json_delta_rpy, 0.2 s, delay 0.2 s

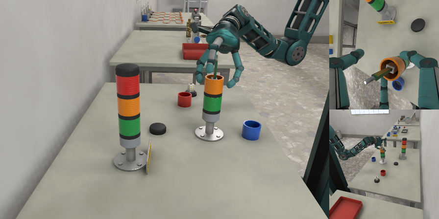R 419 357 188, 16 61 -78, -20 -75 -63, 88, tips 0 -59 152, 42 24 152, -43 25 152. Base. Camera 419 1092 424, 16 -89 -42, -98 -19 2

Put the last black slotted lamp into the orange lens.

{"arm": {"position": {"x": 0.2, "y": -0.3, "z": 22.3}}}
